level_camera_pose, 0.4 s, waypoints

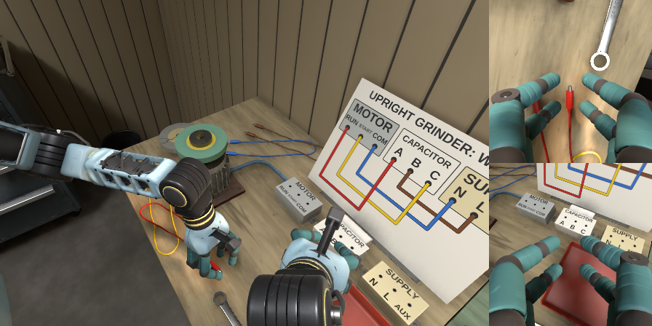R 118 450 235, 36 69 63, 87 0 -50, 21, tips 19 -19 131, 19 18 131, -19 18 131, -19 -18 131. L -63 601 293, 19 97 -17, -66 0 -75, 23, tips 19 20 131, 19 -19 131, -19 -19 131, -19 19 131. Base. Camera 1453, -1 72 70, 100 2 0
R530612309536569563587500450021t500500500i500500500m500500500r500500500 L484650323519597483434500425023t500500500i500500500m500500500r500500500 B500500500

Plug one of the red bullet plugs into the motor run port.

R530612309536569563587500450023i500501500m500501500r500499500 L485659323519597483434500424000t500492497i500509496m500510497r500490497
